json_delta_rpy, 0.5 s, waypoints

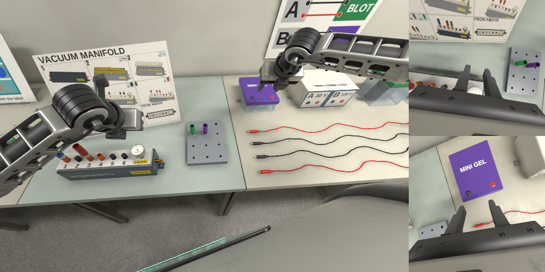R 498 -388 165, 43 -16 -89, -35 -94 0, 50. L 467 81 160, 49 -14 -86, -29 -96 -1, 28. Base. Head -18 54. Camera 110 -23 538, 56 -18 -81, -31 -95 0

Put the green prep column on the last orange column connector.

{"right": {"position": {"x": -0.1, "y": 0.2, "z": -0.1}}, "left": {"position": {"x": 17.3, "y": -178.3, "z": -62.2}, "rotation": {"roll": -0.3, "pitch": 0.6, "yaw": -24.6}}, "base": {"forward": 0.1, "left": 0.0, "turn_left": 0.0}}
